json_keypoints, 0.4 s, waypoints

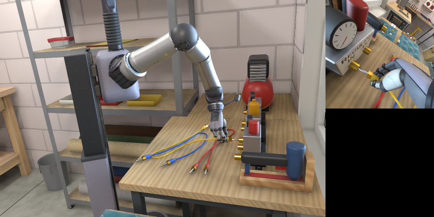R 424 -273 63, 34 3 -94, -58 -78 -24, 10, tips 13 26 105, 19 48 106, 6 49 105, -8 37 47. Base. Camera 40 -1217 558, 14 93 -33, 98 -18 -10
{"arm": {"points": [383.6, -276.6, 175.6, 433.3, -260.9, 66.5, 415.6, -284.4, 59.3], "thumb": [13.0, 25.6, 105.0], "index": [19.4, 48.2, 106.0], "middle": [5.5, 48.7, 104.6], "ring": [-8.5, 36.6, 46.7]}, "base": [0.0, 0.0, 0.000]}

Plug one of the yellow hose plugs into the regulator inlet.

{"arm": {"points": [386.6, -278.1, 175.9, 433.4, -266.4, 65.5, 421.7, -282.0, 60.8], "thumb": [15.3, 41.2, 99.9], "index": [17.5, 37.3, 102.0], "middle": [5.2, 43.1, 101.9], "ring": [-8.5, 35.7, 46.6]}, "base": [0.4, 0.1, 0.001]}
